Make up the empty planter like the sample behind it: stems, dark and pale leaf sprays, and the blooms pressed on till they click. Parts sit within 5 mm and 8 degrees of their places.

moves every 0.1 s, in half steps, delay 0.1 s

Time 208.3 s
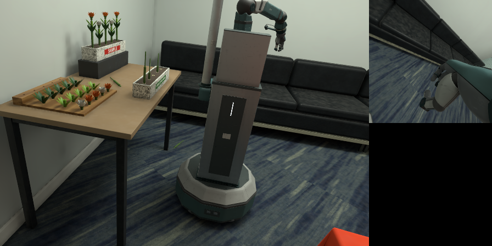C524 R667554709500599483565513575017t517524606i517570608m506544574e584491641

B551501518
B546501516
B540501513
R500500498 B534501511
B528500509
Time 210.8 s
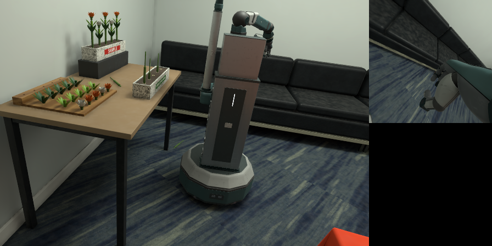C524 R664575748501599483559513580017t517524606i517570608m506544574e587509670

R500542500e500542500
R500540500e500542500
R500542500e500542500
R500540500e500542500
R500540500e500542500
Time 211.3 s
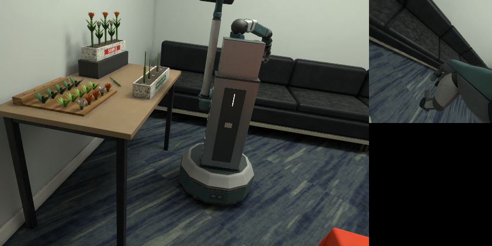C524 R664586748501599484559513580017t517524606i517570608m506544574e587520670

R500542500e500542500
R500542500e500542500
R500542500e500542500
R500542500e500542500
R500542500e500542500
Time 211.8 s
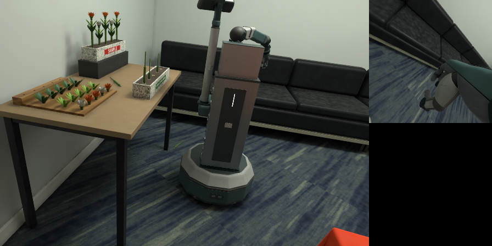C524 R664597748501599484559513580017t517524606i517570608m506544574e587531670

R500542500e500542500
R500540500e500542500
R500540500e500542500
R500540500e500542500
R500542500e500542500
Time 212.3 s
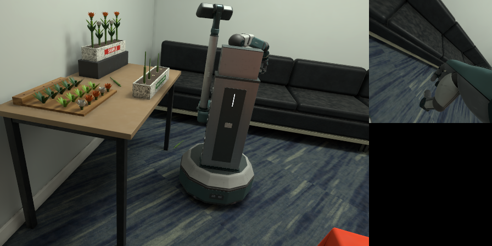C524 R664608748501599484559513580017t517524606i517570608m506544574e587542670

R500542500e500542500
R500542500e500542500
R500542500e500542500
R500542500e500542500
R500540500e500542500
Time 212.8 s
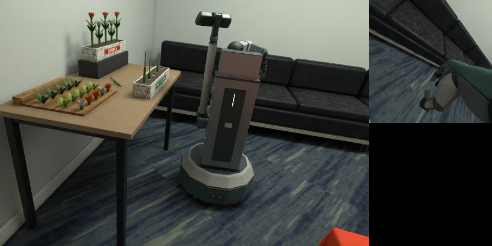C524 R664620748501599484559513580017t517524606i517570608m506544574e587555670

R500534500e500542500
R500526500e500540500
R500520500e500528500
Re500514500
hold
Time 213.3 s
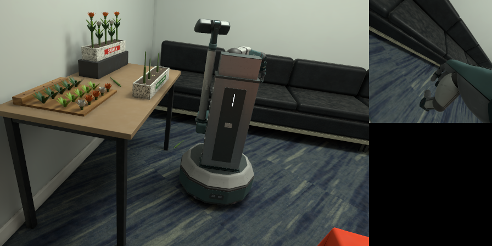C524 R664626748501599484559513580017t517524606i517570608m506544574e587563670

R500502500
hold
hold
R499504504
R492518520500494500500
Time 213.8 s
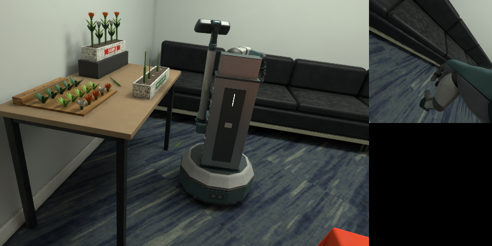C524 R664627748501599484559513580017t517524606i517570608m506544574e587563670

R484536538500486498500
R472556559501480496500
R463570574501476496500
R454576580501472496500
R450578579501472496500
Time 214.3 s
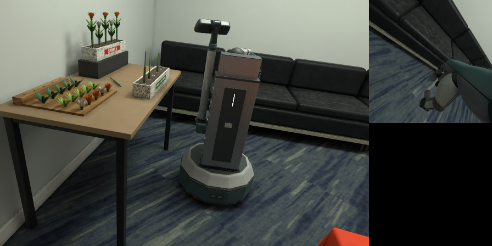C524 R659639761506599484546512588017t517524606i517570608m506544574e591563674

R443576578501474496500
R441576576502474498500
R436576573502474498500
R433576570503474495500
R429576567503474495500
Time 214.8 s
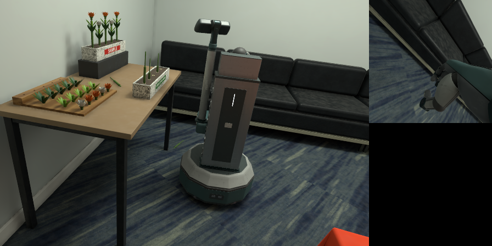C524 R644661782513598487521510597017t517524606i517570608m506544574e600564690

R426576563503474497500
R423576560503474497500
R420574556503474497500
R418574555503474497500
R417574551503476497500
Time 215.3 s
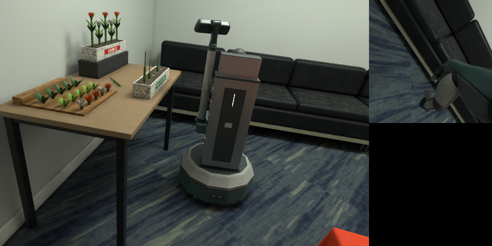C524 R625680796519598492498508600017t517524606i517570608m506544574e602569707

R414576546503476497500
R411576542503476497500
R410576538503476497500
R412574536503476497500
R409574532503476497500
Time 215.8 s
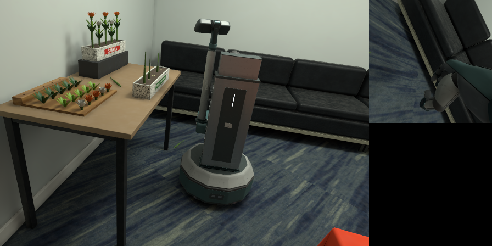C524 R604700807523597499477506597017t517524606i517570608m506544574e598578725

R408576526503476497500
R407576523503476497500
R406576519503476497500
R405576517506478499500
R406578512506478499500
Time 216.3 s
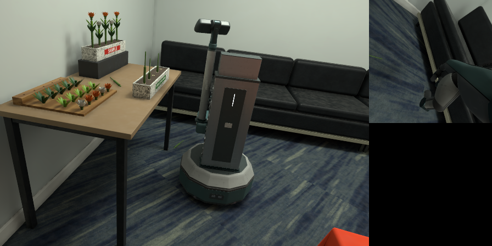C524 R583718813525597506459505591017t517524606i517570608m506544574e590588737

R408578508503478497500
R407578504503478497500
R408578500506478499500
R407578498506478499500
R411578495504478499500
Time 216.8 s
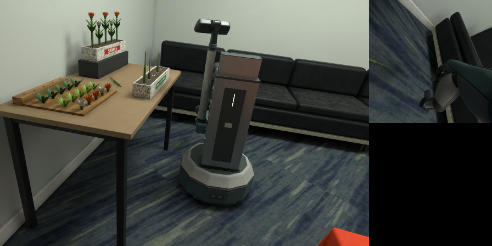C524 R560738814525596514442503581017t517524606i517570608m506544574e577604748

R412580491503478497500
R413580486506478499500
R413580484506478499500
R416582480504480499500
R417584477504480499500
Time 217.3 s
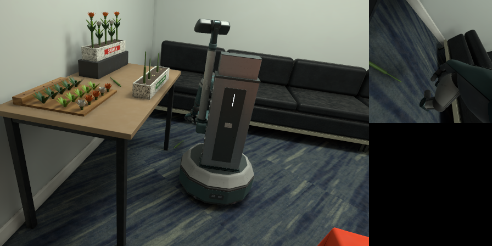C524 R536761811524594523426502567017t517524606i517570608m506544574e560628753

R421584474506480499500
R425586474506480499500
R428588471506480499500
R430590470506482499500
R441584472506484499500
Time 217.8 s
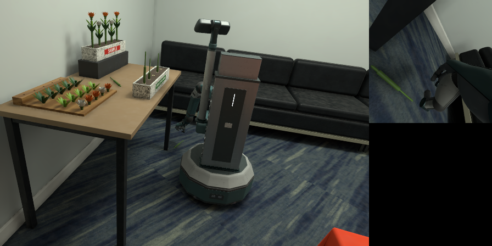C524 R519782805521593531416501554017t517524606i517570608m506544574e551647751

R454572475504486499500
R472542484
R488516492
R498500498502500502500
hold
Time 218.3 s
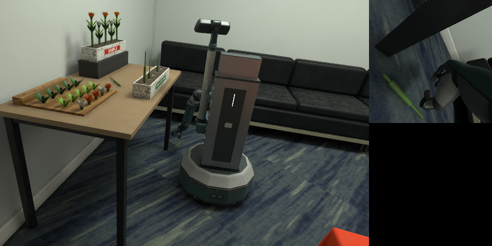C524 R511794802519592534412500547017t517524606i517570608m506544574e546663746

hold
R493512497500498500500
R491522496
R493522495502496500500
R495514497
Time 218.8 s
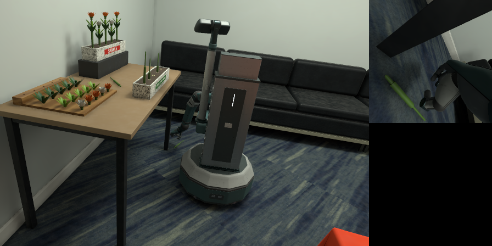C524 R510798801518592536411500546017t517524606i517570608m506544574e546666745

hold
hold
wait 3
R514512499
R526524496500502498500
R532536495502502498500
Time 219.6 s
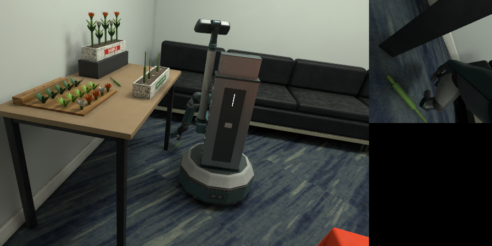C524 R510799801518591536411500546017t517524606i517570608m506544574e546668745

R530540496502502500500
R524546499502502500500
R518548498
R512544497
R506534499
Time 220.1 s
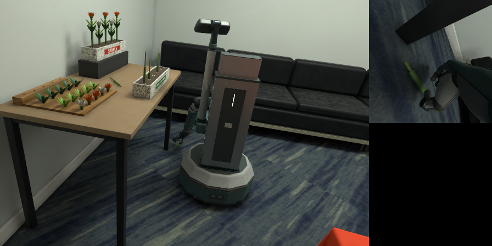C524 R517810800520591537412500547017t517524606i517570608m506544574e551679744

R502520500
hold
hold
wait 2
R500502502t500505500i500495500
R499506504500502502500
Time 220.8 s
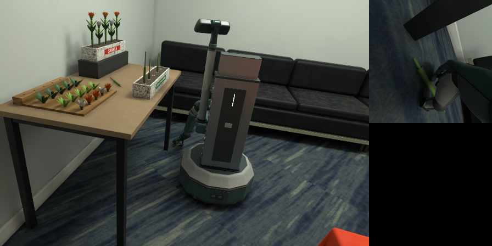C524 R518815800520591537412500547017t517524606i517569608m506544574e552684742

Ri500495500
R500502500500500500500i500495500
Rt500501500
R502502500t500498500i500499500
Rt500501499i500497499m500500499
Rt501503499i501495498m500500497
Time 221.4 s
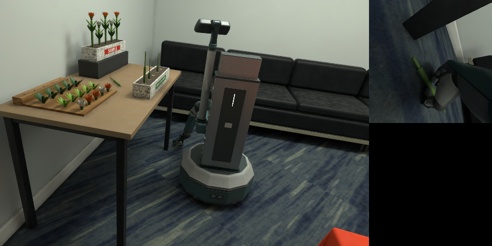C524 R517816800520591537412500548010t517529606i518563608m506544574e552685742

R502502500495506503500t501505499i501494498
R500500500489512506500t501505499i501495498m500500497
R500500502486518509500t500504499m500500497
R500500502484520510500t500502500i500498500m500500497
R502500502484522512500t499500500i500499501m500500497
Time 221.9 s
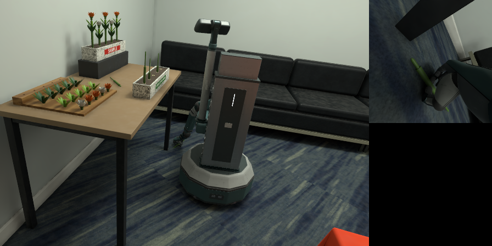C524 R518816800518595526418500557003t518533605i519559606m506544569e553685742

R502500500485524514500t500499500m500500497
R502500500487524513500t500501500i500498500
R500500500487524513500m500501500
R500500500487524513500m500500501
R502500500488524513500t501500500i500499500m500500502
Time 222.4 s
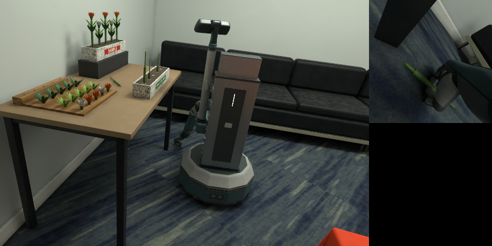C524 R518816799512599511431500573003t517533606i518558607m506544567e553684743

R502502500488524513500m500500503
R500502500489524515500m500500503
R500500500491524514500
R502500502491526516500t500499500m500500502
R502500502491526516500i500499500
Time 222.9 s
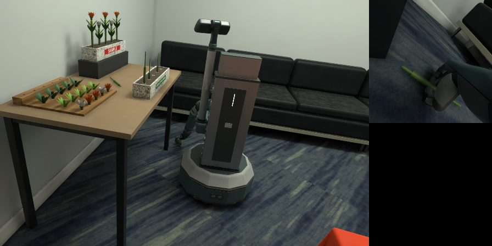C524 R517816799499600499451500587003t518533606i518559608m506544570e555684743

R502502500491524516500m500500502
R502502500493524516500
R502500500494524518500
R502500500494524518500
R502500500496524517500
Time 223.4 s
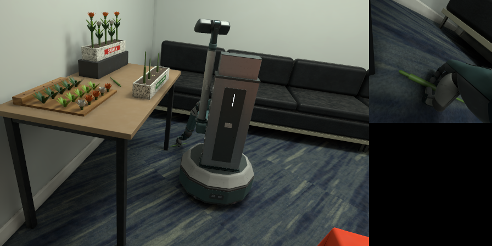C524 R517816799484599495470500595004t518532606i518559608m506543572e555685743

R502502500496522517500
R500500500498522517500
R500500500497518515500
R500500500498512511500
R500500500499506506500
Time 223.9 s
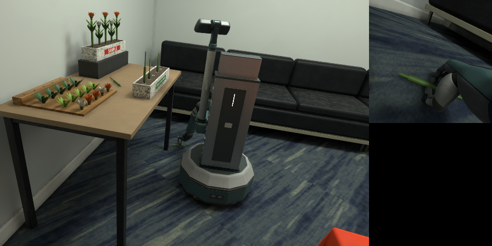C524 R517816799469595496488500599004t518532606i518558608m506543572e556686743

hold
Rm500500501
hold
hold
Rt500503499i500498498m500501500
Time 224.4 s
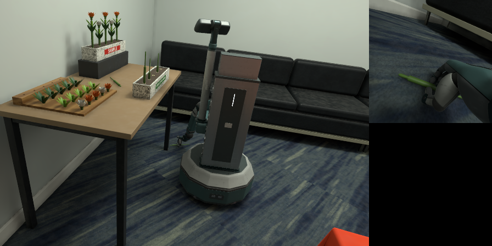C524 R517816799468595496490500599004t518532606i518558608m506543572e556686743

Rt501504499i501496498m500500497
hold
Rm500500497
Rt500504499m500500497
Rm500500497
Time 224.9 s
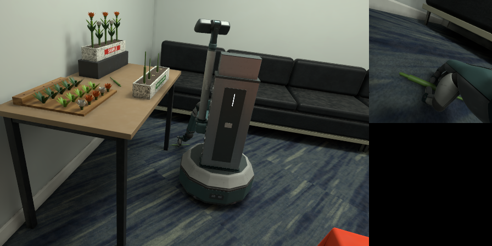C524 R517816799468595496490500599002t518533606i519557607m506544569e556686743

Rt500504498i500496498m500500497
R500498500
R500492500m500501498
R500484500
R500480500
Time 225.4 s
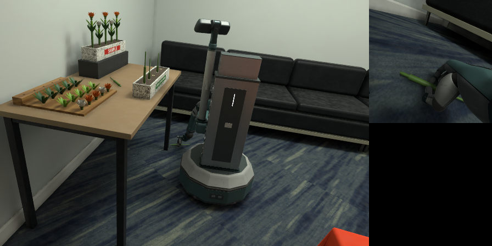C524 R517815799468595496490500599002t518534606i518558607m507544565e556685744

R500476500500500500500m500501498
R500470500
R500466500
R500464500t500504498
R498472500i501495498
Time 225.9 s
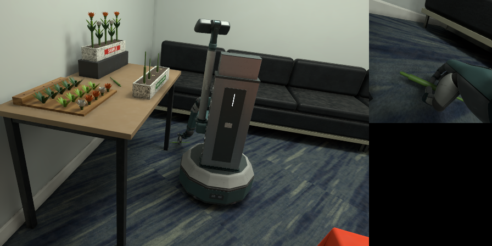C524 R517807799468595497490500599003t518534606i518558607m507545563e554675747

R498486500
hold
hold
Rt500505498
hold
hold
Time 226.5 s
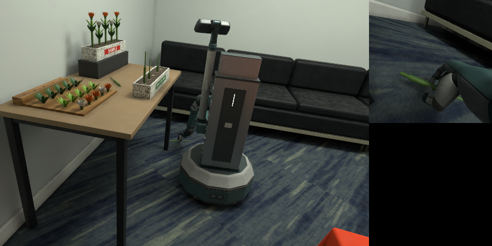C524 R516805799468595496490500599003t518534606i519557607m507545563e554673748

R500498500
R500492500
R500486500e500486500
R500480500e500480500
R500474500e502476500
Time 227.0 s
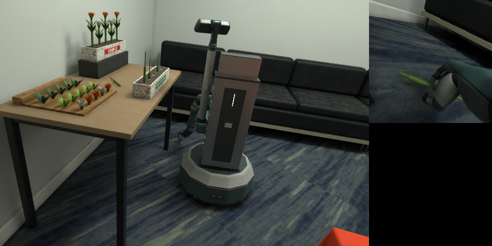C524 R516803799468595497490500599003t518534606i519557607m507545563e554670748

R500468500e500468500
R500460500e500462500
R500456500e500456500
R500450500e500450502
R500444500e499444504
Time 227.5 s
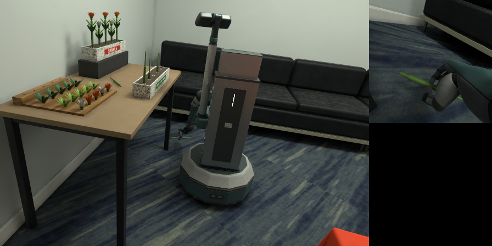C524 R516794799468595497490500599003t518534606i519557607m507545563e554662748

R500450500e498450502
R500458500e500458500
R500462500e500462500
R500462500e500462500
R500464500e500464500
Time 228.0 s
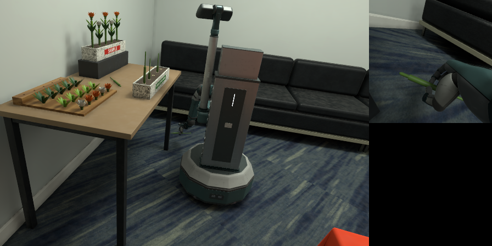C524 R516782799468595497490500599003t518534606i519557607m507545563e553650748

R500462500e500464500
R500458500e500460500
R500456500e500456500
R500458500e500458500
R500460500e500460500
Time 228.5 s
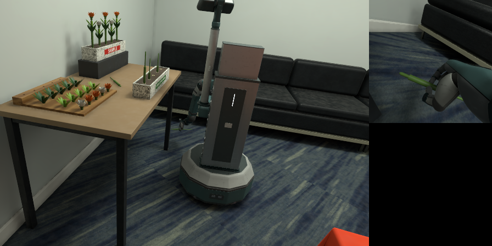C524 R517771799468595497490500599003t518534606i519557607m507545563e553639748

R500460500e500460500
R500460500e500460500
R500462500e500464500
R500462500e500462500
R500464500e500464500
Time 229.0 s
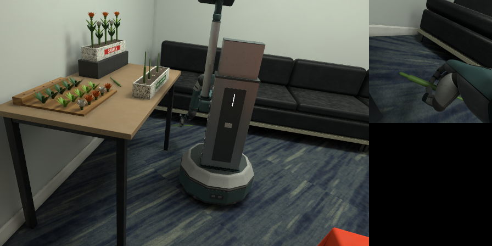C524 R517760799468595497490500599003t518534606i519557607m507545563e553627748

R500462500e500462500
R500460500e500460500
R500462500e500462500
R500466500e500466500
R500468500e500468500
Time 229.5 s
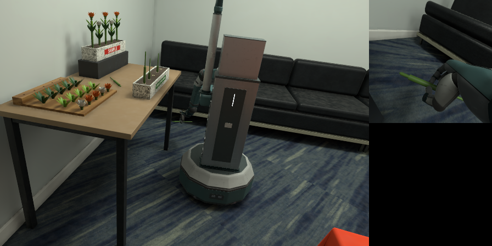C524 R517750799468595497490500599003t518534606i519557607m507545563e553617748

R500466500e500468500
R500464500e500464500
R500464500e500466500
R500464500e500464500
R500462500e500462500
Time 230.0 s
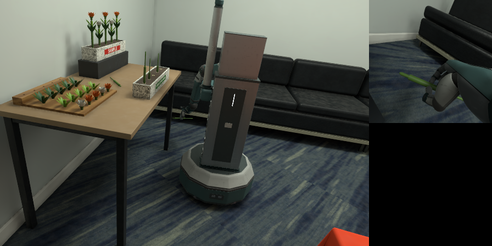C524 R517742799468595497490500599003t518534606i519557607m507545563e553610748

R500462500e500462500
R500462500e500462500
R500462500e500462500
R500462500e500462500
R500464500e500464500
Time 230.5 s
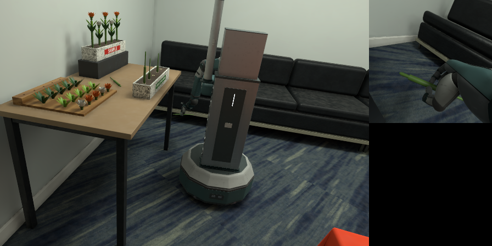C524 R516731799468595497490500599003t518534606i519557607m507545563e553598749

R500466500e500466500
R500466500e500466500
R500466500e500466500
R500466500e500466500
R500468500e500468498
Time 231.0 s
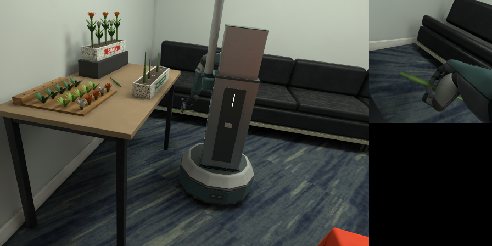C524 R516723799468595497490500599003t518534606i519557607m507545563e553591749

R500462500e500462500
R502464498e500464500
R500462500e500464500
R500462500e500462500
R500460500e500462500
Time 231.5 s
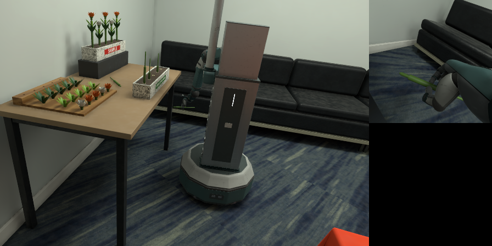C524 R516713799468595497490500599003t518534606i519557607m507545563e553580748

R500466500e502468498
R500472500e503474495
R500480500
R500486500e500488500
Rt502505498
